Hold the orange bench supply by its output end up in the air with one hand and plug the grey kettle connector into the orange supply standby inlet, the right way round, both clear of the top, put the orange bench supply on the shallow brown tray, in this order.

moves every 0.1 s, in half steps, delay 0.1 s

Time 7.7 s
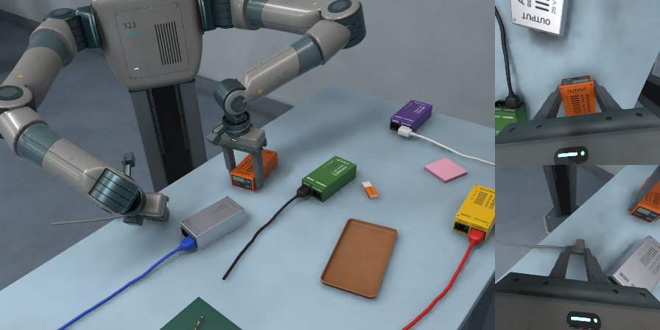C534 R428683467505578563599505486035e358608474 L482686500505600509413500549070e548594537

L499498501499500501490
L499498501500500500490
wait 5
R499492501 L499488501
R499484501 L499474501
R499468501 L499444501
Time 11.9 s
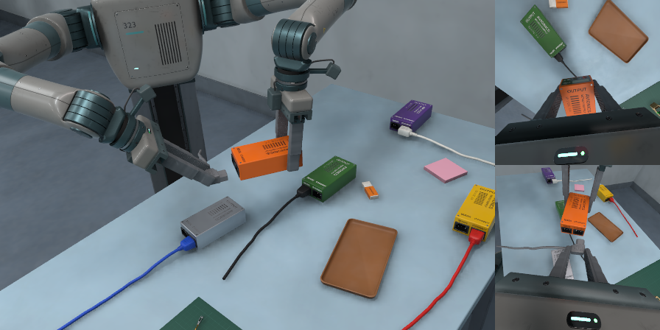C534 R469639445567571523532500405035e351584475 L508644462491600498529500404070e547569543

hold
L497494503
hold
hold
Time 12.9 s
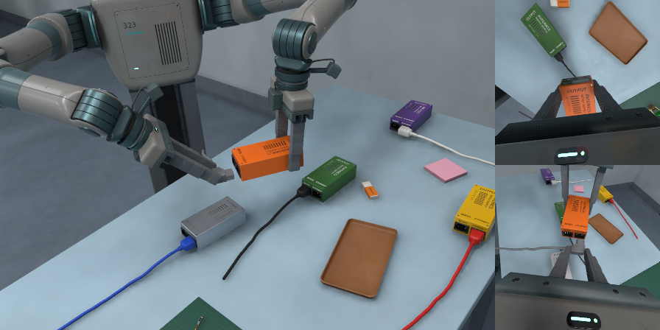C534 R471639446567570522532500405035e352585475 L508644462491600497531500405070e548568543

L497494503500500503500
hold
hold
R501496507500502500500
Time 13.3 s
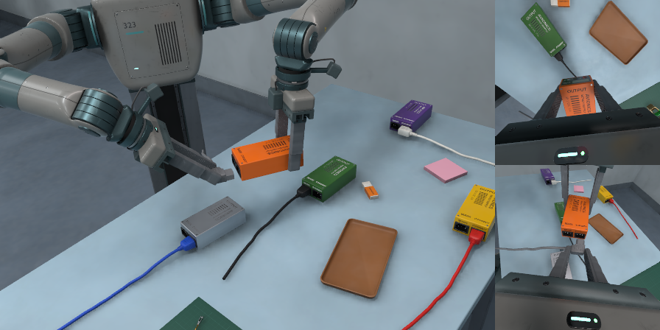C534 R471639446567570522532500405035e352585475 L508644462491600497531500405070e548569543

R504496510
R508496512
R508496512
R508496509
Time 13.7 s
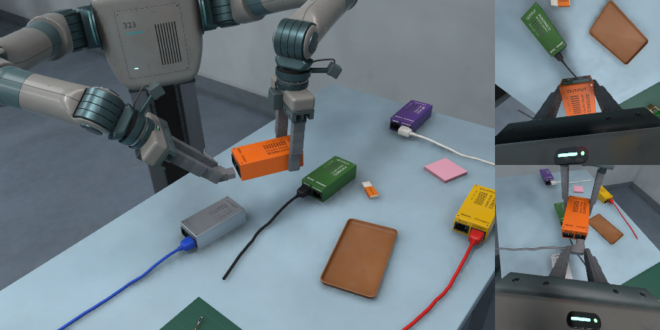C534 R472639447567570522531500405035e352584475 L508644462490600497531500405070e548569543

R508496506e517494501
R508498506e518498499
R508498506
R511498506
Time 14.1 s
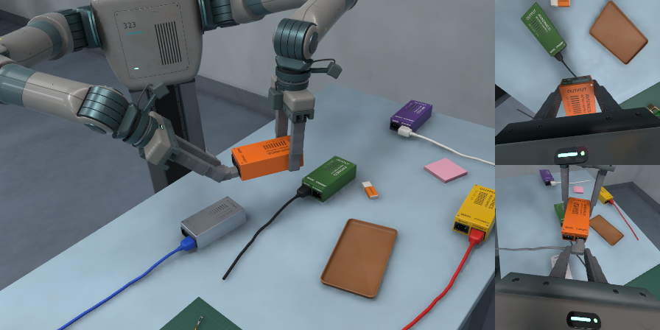C534 R473639448567570522531500405035e353583475 L508644462490600497531500405070e548569543

R511496506
hold
hold
hold
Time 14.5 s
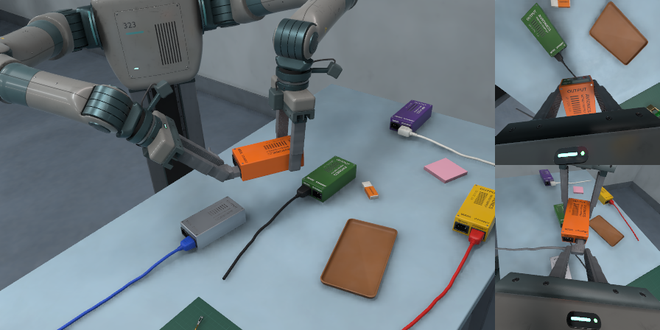C534 R475639448567571522531500405035e355583475 L509644462491600497531500405070e548569543

L494494503
R501498504
hold
R504498504
R508498506500500497500
R512496508502498496500
R519496509502496493500
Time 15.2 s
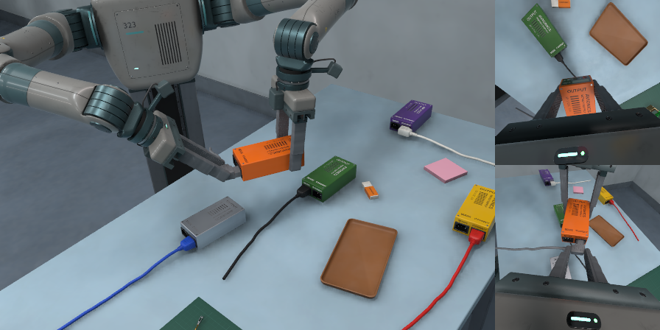C534 R475639448567571522531500405035e355583475 L509644462491600497532500405070e548569543

R524496511503496492500
R525498512503496489500
R524498511502494490500
R519498509500490492500
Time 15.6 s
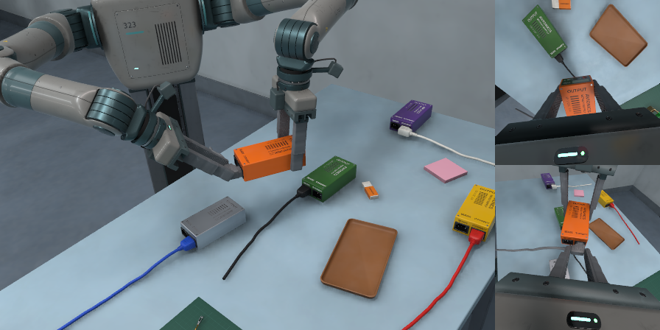C534 R478639448569568524533501405035e357586475 L510644463492600497532500405070e548569543

R519496509500486494500
R517496509500486494500
R515496511502492496500
R514496512502508496500
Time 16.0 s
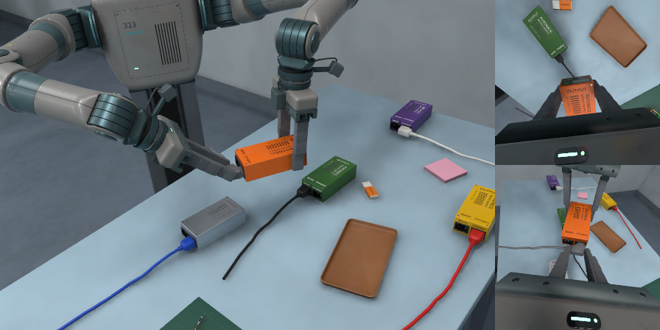C534 R478639448568568529538500408035e360588475 L510644463492600497533500406070e548568544

R512496516502522496500
R512494516502524496500
hold
R514494509502496496500
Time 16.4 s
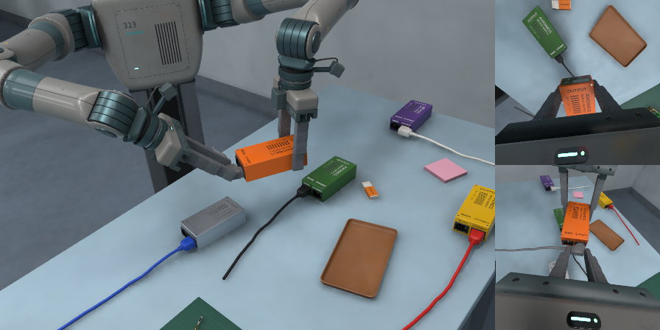C534 R478639449570568523530501405035e356585475 L510644463491600497532500405070e548569544

R517496504499480496500
R517496504499478496500
hold
R512494513500504494500
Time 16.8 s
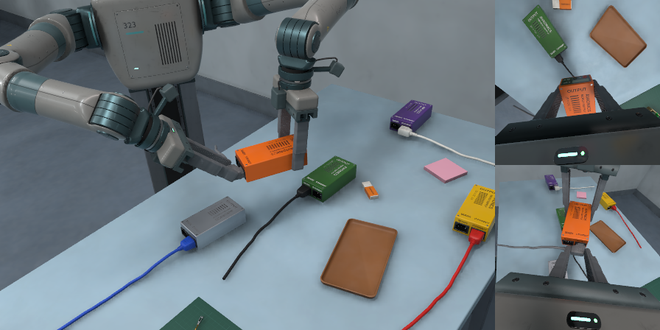C534 R479639448568568528538501407035e360588475 L510644462491600497534500406070e548568544

R511492517502520496500
R511492517502522496500
hold
R515494508500498494500
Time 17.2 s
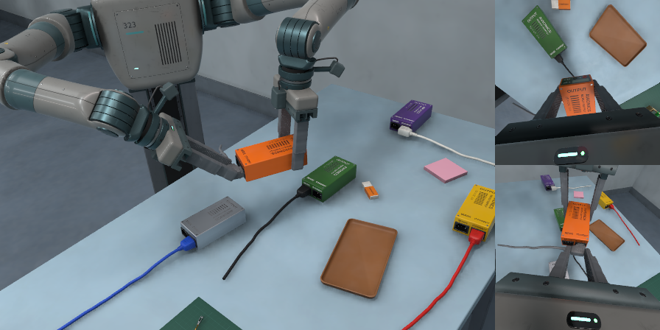C534 R479639449570568523531501405035e356586475 L510643463491600497532500405070e549569544

R515494502500482494500
R517494504500480494500
hold
R514494512500504494500
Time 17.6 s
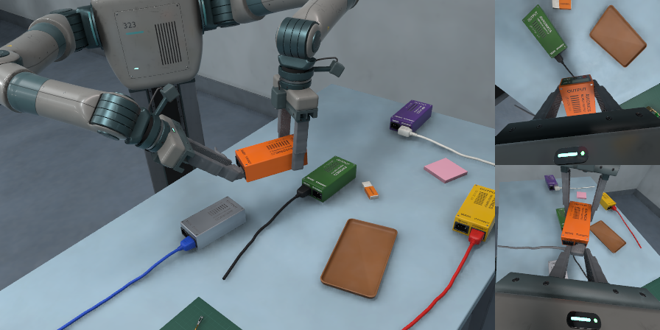C534 R479639448568568528538501407035e360588475 L510644462491600497533500406070e548569544

R513492518502520496500
R513492518502522496500
R514492515502518496500
R514492512
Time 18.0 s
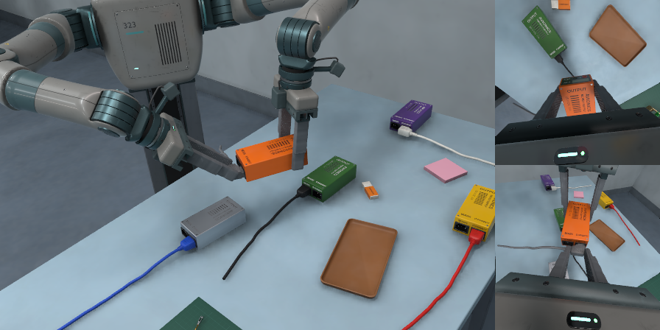C534 R479639450570568523530501405035e357586475 L510643463491600497532500405070e549569544

hold
hold
hold
hold
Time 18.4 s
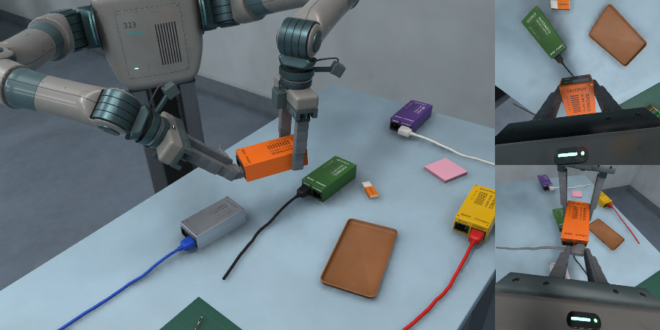C534 R479640450570568522529501404035e356586475 L510644462491600497531500405070e549569544

hold
R515492505500490492500
R514490501500480489500
R515492502502478487500
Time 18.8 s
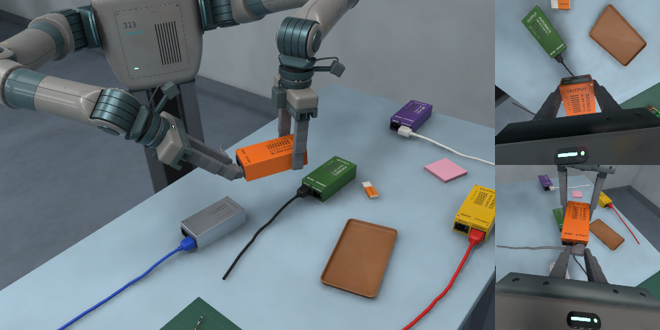C534 R479639449570568524532501405035e358587475 L510643462491600496533500406070e549569544

hold
R514492512502504493500e503504500
R512492516502518493500
R511490517502522496500
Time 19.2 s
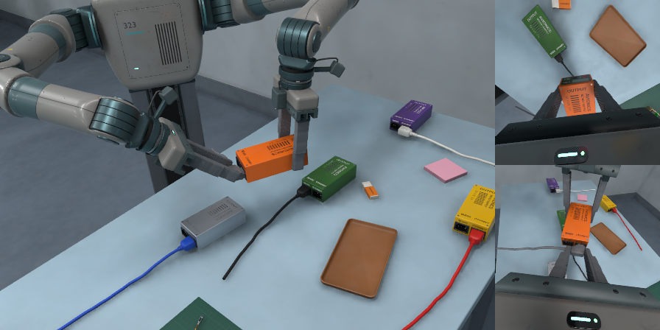C534 R480640449570566527535501406035e358589475 L510644462491600497533500405070e549569544

R511490515502518496500
hold
R515492508
hold
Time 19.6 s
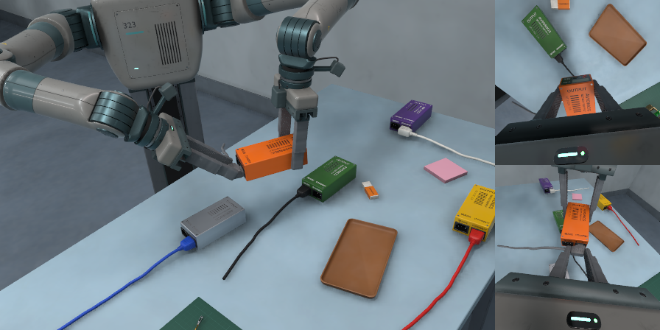C534 R479639450571566523529501404035e356586475 L510643462490599497531500405070e549569544

hold
hold
hold
R514492506502504493500
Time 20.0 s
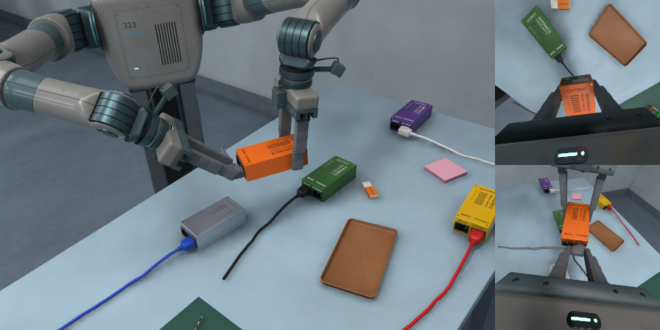C534 R479639450571566523529501404035e356586475 L510643462490599497531500405070e549569544

R515492505502498493500
R515492502499484493500
R514492501499478493500
R515492505499480493500
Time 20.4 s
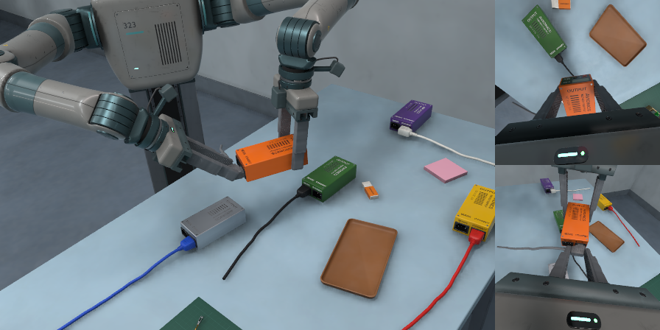C534 R480639449570566526534501406035e358588475 L510643462491600496533500406070e549569544

R514492509500494494500
R512492513502514496500
R511492517502522496500
R511492515502522496500
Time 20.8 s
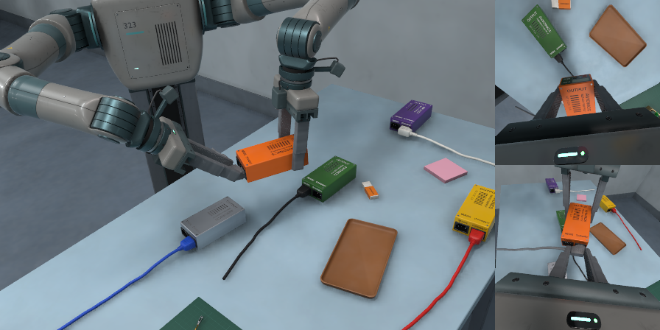C534 R480640449571566526533501406035e358588475 L510644462491600497532500405070e549569544

R511490512
hold
hold
hold
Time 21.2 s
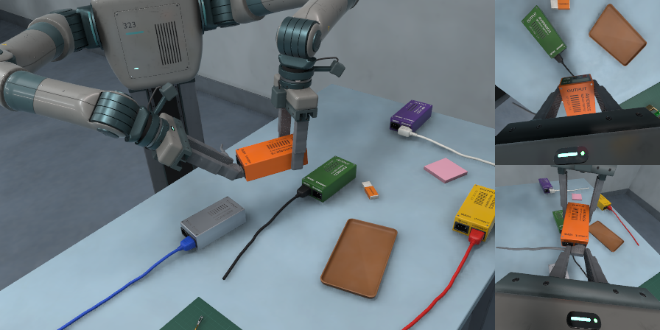C534 R480639450571566523529501404035e356587475 L510643462491599497531500405070e549569544

R514492509502504493500
hold
hold
hold
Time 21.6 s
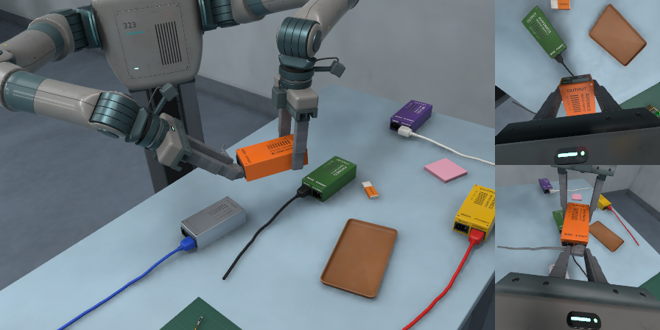C534 R480639450572566523529501404035e356587475 L510643462491600497531500405070e549569544

hold
R514492503500490494500
R514492501499480493500
R515492502499478493500
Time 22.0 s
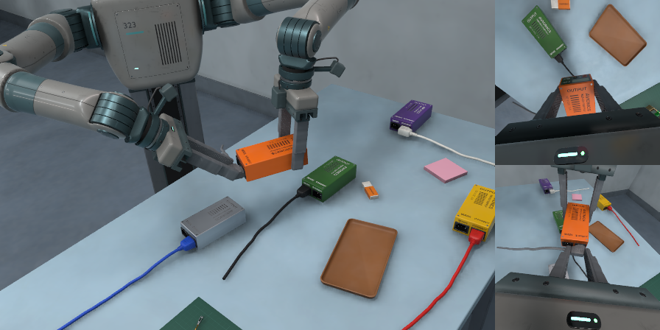C534 R480639449571566525533501405035e357588475 L510643462491600497533500406070e549569544

hold
R514492512500504494500
R512492516502520496500
R511490517502522496500
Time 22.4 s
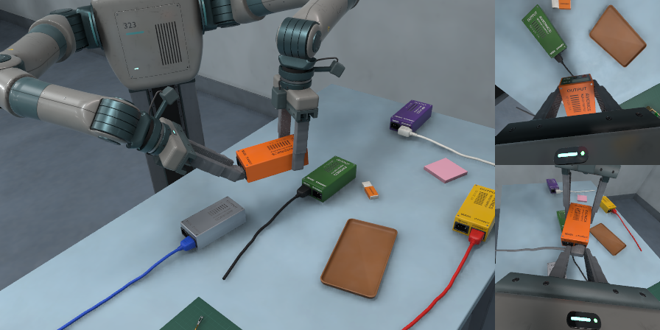C534 R480640449571566527535501406035e358589475 L510644462491600497533500406070e549569544

R511490515503518494500
hold
hold
hold
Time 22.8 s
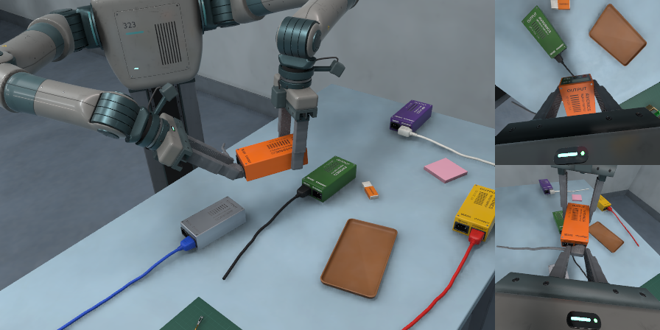C534 R480639450572565523529501404035e356588475 L510643462491600497531500405070e549569544

hold
hold
hold
R514492503500492494500
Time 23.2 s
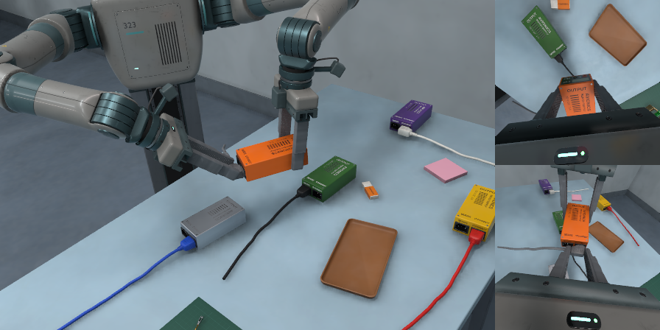C534 R480639450572565523529501404035e356588475 L510643462491600497531500405070e549569544

R515492502497480494500
R515492502497478494500
hold
R514492512500504494500
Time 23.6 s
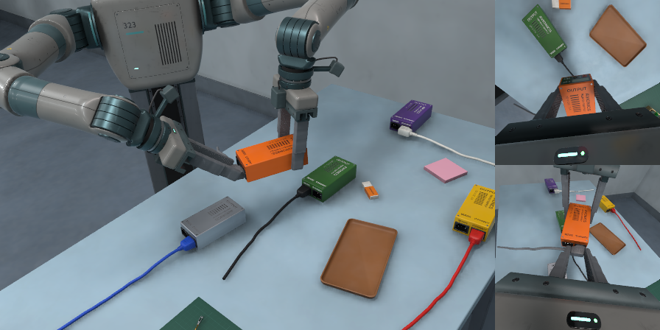C534 R480639449570566529538500407035e360590474 L510643462491600496533500406070e549569544

R512492516503520494500
R511492517503522494500e479484501
R511492515503516494500e486488502
Re499498501
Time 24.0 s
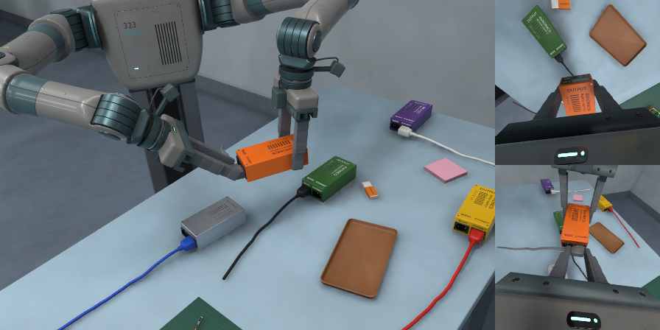C534 R480639450572565524530501405035e356588475 L510643463491600497531500405070e549569544

hold
R515492508502506496500
hold
hold
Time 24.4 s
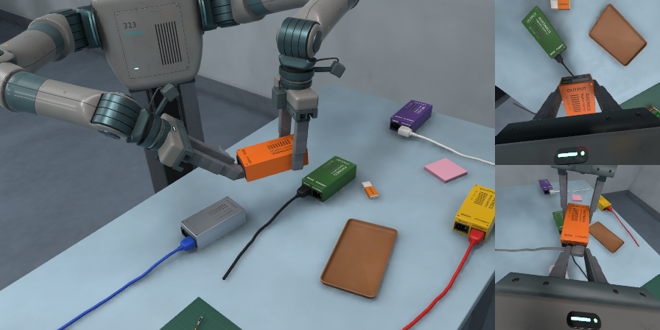C534 R480639450572566523529501404035e356587475 L510644462491600497531500405070e549569544

hold
hold
hold
R514492503500492494500
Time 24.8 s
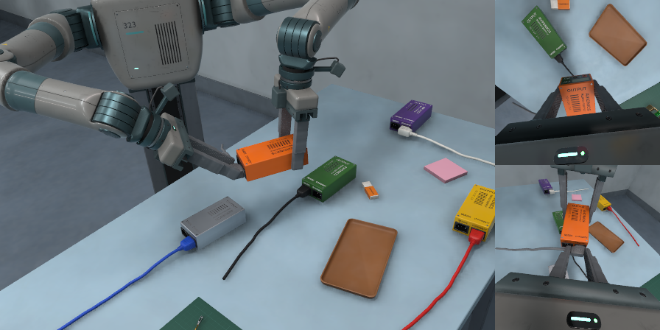C534 R480639450572566523529501404035e356587475 L510643462491600497531500405070e549569544

R514492501499480493500
R515492502499478493500
hold
R514492512500504494500
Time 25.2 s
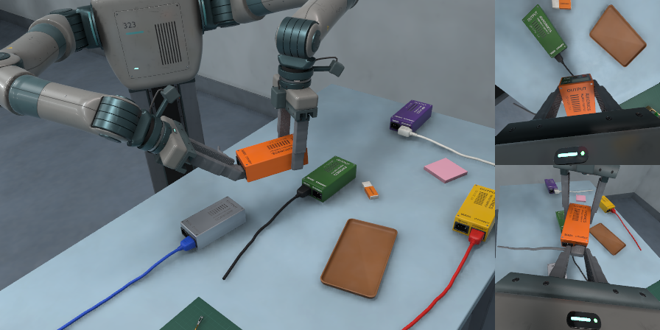C534 R481639449570565529538501407035e360590475 L510643462491600496533500406070e549568544

R512492516502520496500
R511492517502522496500
R511492515503518494500
hold
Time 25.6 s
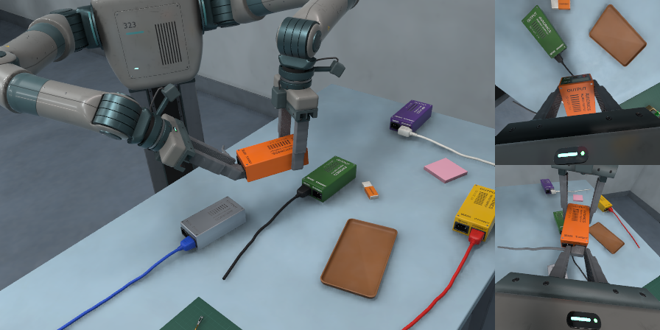C534 R481639450572566523530501405035e357588475 L510643463491600497531500405070e549569544

hold
R514492506
hold
hold
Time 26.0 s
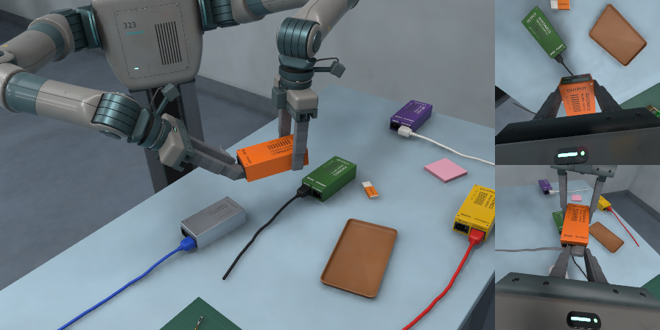C534 R481640450572565523529501404035e356587475 L510644462491600497531500405070e549569544

R514490506500496494500
R513492505499490496500
R507492502
R500494503
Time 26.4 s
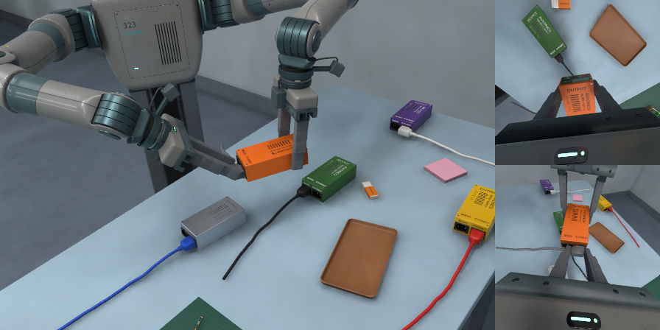C534 R481639449571566525532501405035e358588475 L510643462491600497533500405070e549569544

R491494502499496499500
R487494501
R486494499
R487496498500500500500
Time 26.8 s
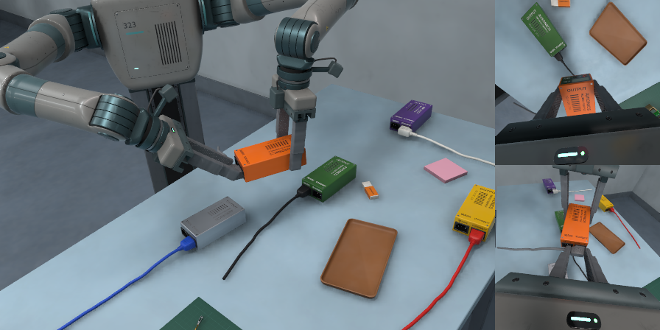C534 R479639449571566526534501406035e357589474 L509643462490599496532500405070e548569543

hold
R492496500
hold
hold
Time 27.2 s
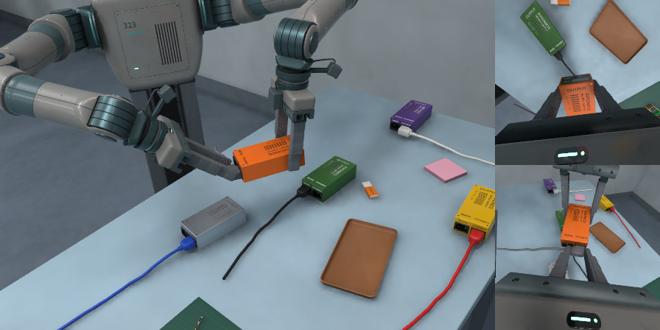C534 R479639449571566526534501406035e357589474 L508644462490599497532500405070e548569543

hold
hold
R497496500
R501496501499500501525
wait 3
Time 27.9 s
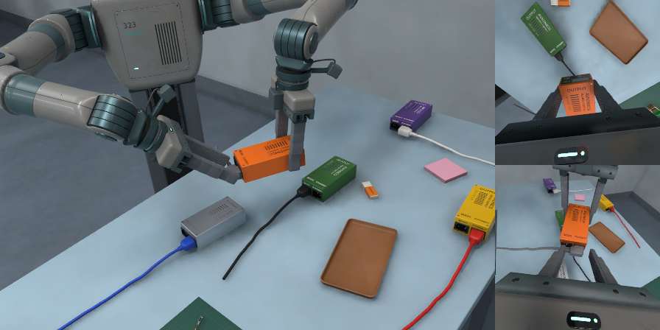C534 R479639449571566526534501406060e357589475 L508644462491600497531500405070e548569543

R497496503
R490490501
R482482498
R464466490
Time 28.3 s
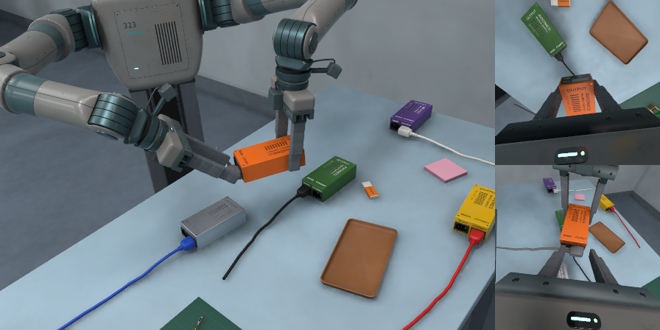C534 R478638449570566526534501406060e357588475 L509644462491600497531500405070e548569543

R448452485
R436440480
R431438482
R443448485 L504494499499496501500
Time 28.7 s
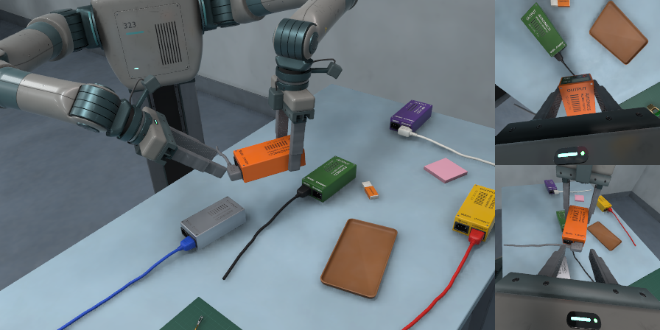C534 R470631446571566526534500406060e350585475 L508644462491600497531500405070e548569543

R457460488e480482505 L513496493499490501500
R473476495 L532498484497480503500
L551500475497472503500
L567502466498464504500
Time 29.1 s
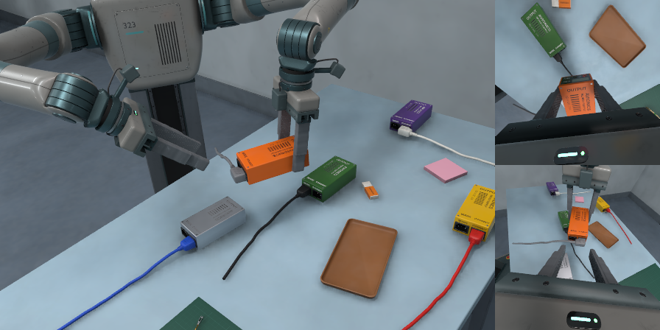C534 R465626444571566526534501406060e347582476 L512644460490599496539500408070e548569543

L580502459498456504500e495512488
L585502454497452503500
L587502453497450503500
L588502454494450503500
